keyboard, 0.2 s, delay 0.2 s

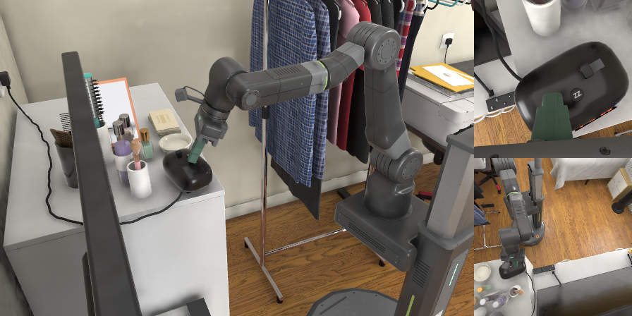R -120 555 870, -43 90 -7, -15 0 99, 0. Camera 643, -1 54 84, 100 2 0

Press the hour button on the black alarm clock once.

> d3 r19 w1
